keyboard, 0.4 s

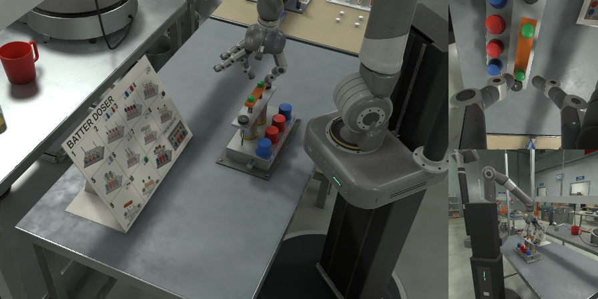R 135 975 1343, -4 100 7, -95 -6 30, 28, tips 0 -27 176, 30 122 159, 0 25 178, -30 122 160. Base. Camera 2017, 2 69 72, 100 -3 0

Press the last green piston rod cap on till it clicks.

> a18 f2 w8 k2 j1 x1 index 0 1 -1 ring 0 -1 1
